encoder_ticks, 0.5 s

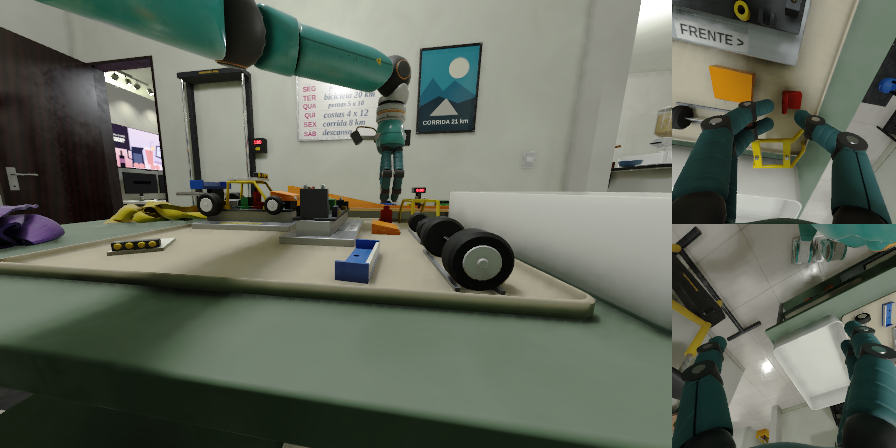R joints 37 141 39 103 -27 108 141, 291 -232 1178, 0 0 -100, 0 100 0, 126, tips 0 -75 146, 12 74 147, -12 74 147. L joints 131 59 -96 65 -70 89 64, 639 238 925, -1 1 -100, 84 54 0, 22, tips 0 20 146, 12 -19 147, -12 -19 147. Torso joints 355. Base. Head 34 9. Camera 168 52 935, 82 56 -15, 56 -83 0
2466,3657,2495,3221,1740,3277,3649,126,0,-75,146,12,74,147,-12,74,147,3542,2721,953,2783,1257,3066,2780,22,0,20,146,12,-19,147,-12,-19,147,355,0,0,2048,2439,2147

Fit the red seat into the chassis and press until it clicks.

2465,3658,2495,3221,1740,3277,3648,126,0,-75,146,12,74,147,-12,74,147,3527,2722,952,2793,1250,3047,2782,21,0,18,146,12,-17,147,-12,-17,146,355,0,0,2048,2437,2147
